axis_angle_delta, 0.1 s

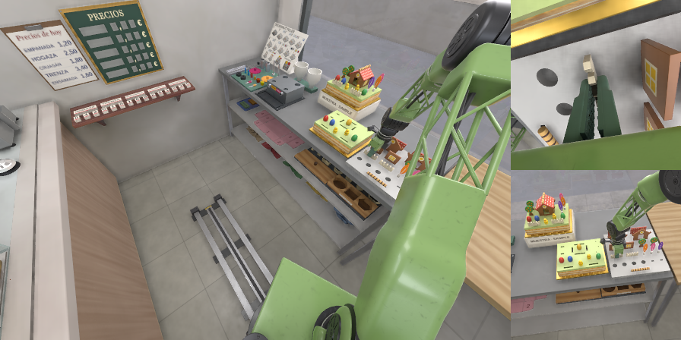R 904 11 4, 0 0 -100, 89 -46 0, 7. Camera 6 230 760, 54 29 -79, 47 -88 0

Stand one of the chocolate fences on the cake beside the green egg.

position: 0.0 0.0 1.1; gripper: 0.4
